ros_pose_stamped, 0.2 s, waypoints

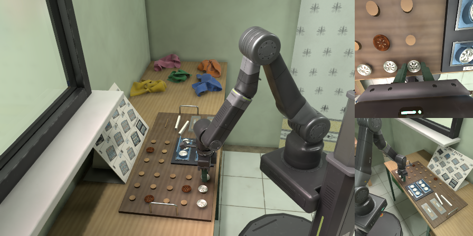R 185 394 35, 0 0 -100, 81 -58 0, 37. Base. Camera -664 884 938, 77 -35 -53, -44 -90 -5
pose: {position: {x: 0.1846, y: 0.3944, z: 0.0349}, orientation: {x: 0.889, y: 0.459, z: 0.002, w: 0.001}}
gripper: {position: 0.0371}
base: {forward: 0.0000, left: 0.0000, turn_left: 0.000}

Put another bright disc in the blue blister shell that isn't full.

pose: {position: {x: 0.2028, y: 0.3847, z: 0.0556}, orientation: {x: 0.889, y: 0.458, z: 0.002, w: 0.001}}
gripper: {position: 0.0355}
base: {forward: 0.0001, left: 0.0001, turn_left: 0.000}
